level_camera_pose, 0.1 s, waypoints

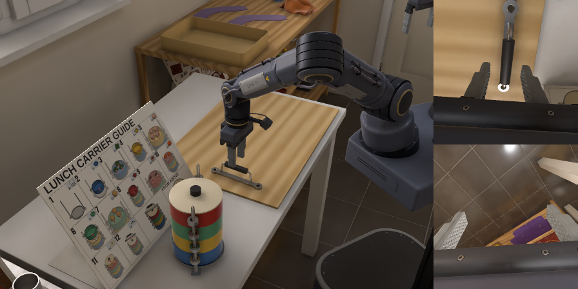R 711 640 1624, 0 100 0, -88 0 -48, 110. L 50 830 1106, 0 100 0, -52 0 -85, 42. Base. Camera 918, -1 58 82, 100 1 0
R678660656500600500412500452110 L512707526500600500448500415042 B500500500

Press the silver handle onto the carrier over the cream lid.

L513707526500600500447500415042
